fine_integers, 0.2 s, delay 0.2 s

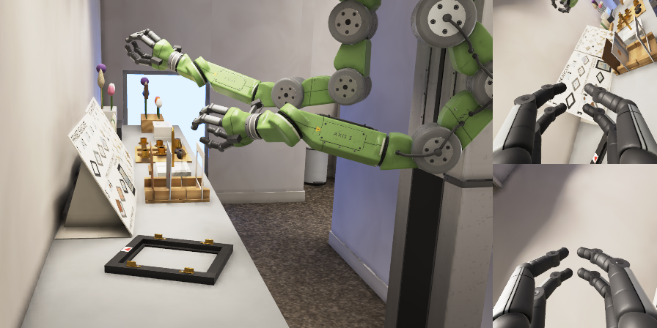R 636 -634 485, 79 -52 32, 6 -46 -89, 11, tips 18 -16 145, 18 11 145, -18 11 145, -18 -11 145. L 496 -128 290, 60 -78 -15, -55 -27 -79, 26, tips 18 21 147, 18 -21 147, -18 -21 147, -18 21 147. Base. Camera 748 1174 510, -26 -94 -23, -96 26 4
63591,-63378,48471,-9770,12417,-21031,1147,1844,-1621,14525,1842,1125,14464,-1842,1126,14464,-1842,-1149,14463,49579,-12822,29041,-14357,18960,-20381,2599,1842,2123,14656,1842,-2075,14670,-1842,-2074,14670,-1842,2079,14672,0,0,0

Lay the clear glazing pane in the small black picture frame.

69826,-51998,44857,-17765,4250,-21717,1869,1844,-1735,14642,1842,1740,14683,-1842,1741,14683,-1842,-1678,14684,50222,-7543,28043,-15541,20668,-16442,2619,1842,2110,14657,1842,-2135,14698,-1842,-2134,14698,-1842,2133,14699,-8,3,1
